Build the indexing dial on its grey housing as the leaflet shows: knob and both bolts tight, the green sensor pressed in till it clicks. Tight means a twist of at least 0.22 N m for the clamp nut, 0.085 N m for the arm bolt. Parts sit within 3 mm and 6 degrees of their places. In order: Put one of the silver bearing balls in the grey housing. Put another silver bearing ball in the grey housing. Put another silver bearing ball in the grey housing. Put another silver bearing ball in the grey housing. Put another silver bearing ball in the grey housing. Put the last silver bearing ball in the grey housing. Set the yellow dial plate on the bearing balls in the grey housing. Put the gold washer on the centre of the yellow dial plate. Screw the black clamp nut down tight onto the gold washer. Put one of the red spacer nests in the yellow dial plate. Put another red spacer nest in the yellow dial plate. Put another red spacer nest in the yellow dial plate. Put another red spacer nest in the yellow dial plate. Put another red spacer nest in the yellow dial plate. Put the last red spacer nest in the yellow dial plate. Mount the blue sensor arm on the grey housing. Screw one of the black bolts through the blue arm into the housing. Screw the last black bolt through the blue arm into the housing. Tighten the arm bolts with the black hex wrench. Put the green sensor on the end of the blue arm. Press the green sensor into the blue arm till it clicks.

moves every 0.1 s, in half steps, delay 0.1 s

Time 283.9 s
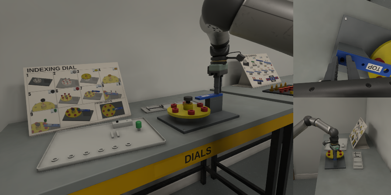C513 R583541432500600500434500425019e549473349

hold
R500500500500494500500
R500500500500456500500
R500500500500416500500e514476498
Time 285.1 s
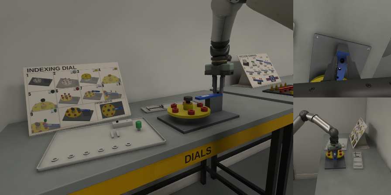C513 R583541433500600500583500444019e561457349

R500498500500396500500
R500498500500398500500e532472501
R500500500500398500500
R500500500500396500500
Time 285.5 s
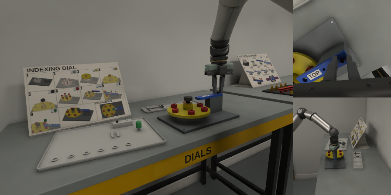C513 R583541433500600500599500510019e567451349

R500500500500396500500
R500500500500396500500e532478503
R500500500500398500500
R500500500500398500500
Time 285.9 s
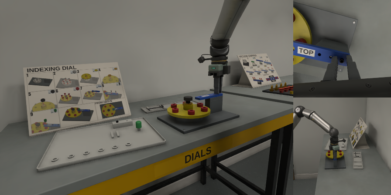C513 R582541433500600500555500584019e577445350

R502498499500396500500
R500498500500396500500e532486503
R500500500500398500500
R500500500500398500500
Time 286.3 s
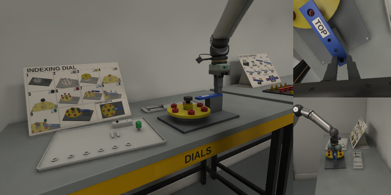C513 R583541432500600500489500599019e583442351

R500498500501396502500
R500500500500396500500
R500500500500398500500e523492506
R500500500500404500500
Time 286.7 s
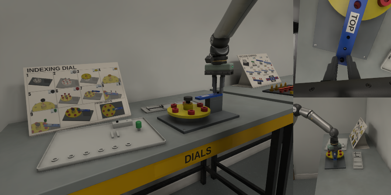C513 R583541433500600500422500562019e590439353

R500500500500440500500
hold
hold
hold
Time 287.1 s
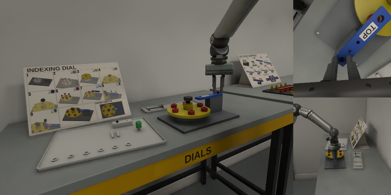C513 R583541433500600500405500530019e593438354

R500500500500500500481
hold
hold
hold
R500500500500508500500
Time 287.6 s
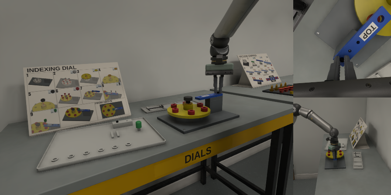C513 R583541433500600500405500530009e593438354

R500500500500544500500
R500500500500582500500
R500500500500600500500
R500500500500604500500e469510492
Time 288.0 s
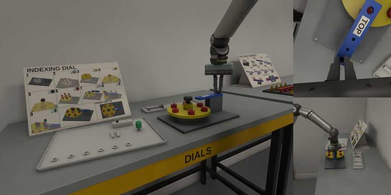C513 R583541433500600500419500559009e590439353

R498500501500604500500
R498500501500602500500
R498500501500602500500
R499500502500602500500e462518492
